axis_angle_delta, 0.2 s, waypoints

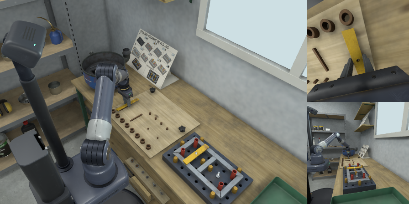R 469 373 28, 0 -14 -99, 0 99 -14, 31. Base. Camera -157 -660 1169, 46 56 -68, 78 -63 1

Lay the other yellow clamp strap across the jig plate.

position: 0.2 -2.5 6.5; rotation: 0.78 0.62 0.05 0.5; gripper: 0.2
base: 0.0 0.0 0.0
